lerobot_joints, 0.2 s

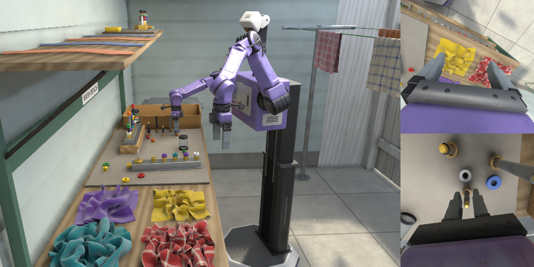R joints 130 94 33 114 54 91 16, 392 -442 63, 0 0 -100, -36 -93 0, 26. L joints 157 -14 -42 112 49 -73 -31, 405 426 291, 0 0 -100, 0 100 0, 94. Torso joints 814. Base. Camera 823 1552 749, -27 -90 -33, -96 28 0
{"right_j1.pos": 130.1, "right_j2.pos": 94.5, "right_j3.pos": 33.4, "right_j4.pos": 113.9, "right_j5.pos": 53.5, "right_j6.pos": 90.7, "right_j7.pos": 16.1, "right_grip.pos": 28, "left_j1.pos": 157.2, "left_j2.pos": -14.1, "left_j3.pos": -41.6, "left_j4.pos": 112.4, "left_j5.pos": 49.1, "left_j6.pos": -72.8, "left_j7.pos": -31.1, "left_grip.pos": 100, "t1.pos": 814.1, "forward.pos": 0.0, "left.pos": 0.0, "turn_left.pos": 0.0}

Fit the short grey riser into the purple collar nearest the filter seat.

{"right_j1.pos": 130.1, "right_j2.pos": 94.5, "right_j3.pos": 33.4, "right_j4.pos": 113.9, "right_j5.pos": 53.5, "right_j6.pos": 90.7, "right_j7.pos": 16.1, "right_grip.pos": 0, "left_j1.pos": 157.2, "left_j2.pos": -14.1, "left_j3.pos": -41.6, "left_j4.pos": 112.5, "left_j5.pos": 49.1, "left_j6.pos": -72.8, "left_j7.pos": -31.1, "left_grip.pos": 100, "t1.pos": 814.1, "forward.pos": 0.1, "left.pos": 0.0, "turn_left.pos": 0.0}
